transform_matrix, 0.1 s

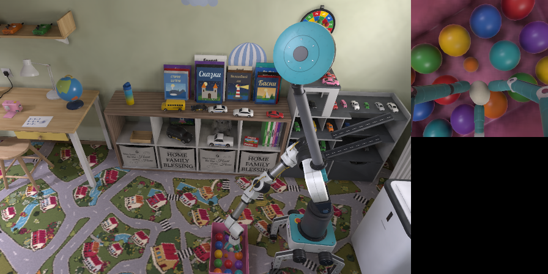R 538 67 120, 7 -3 -100, -85 -53 -4, 31, tips 0 -22 198, 19 11 198, -20 11 198. Base. Camera 603 1161 2213, 9 -74 -66, -99 -11 0
matrix: 0.522 -0.850 0.070 0.538 -0.850 -0.525 -0.032 0.067 0.064 -0.043 -0.997 0.120; gripper: 0.031; thumb: 0.000 -0.022 0.198; index: 0.019 0.011 0.198; middle: -0.020 0.011 0.198
base: 0.000 0.000 0.000

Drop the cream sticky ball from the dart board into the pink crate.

matrix: 0.522 -0.850 0.070 0.538 -0.851 -0.525 -0.032 0.067 0.064 -0.043 -0.997 0.121; gripper: 0.044; thumb: 0.000 -0.032 0.199; index: 0.028 0.016 0.199; middle: -0.028 0.016 0.199
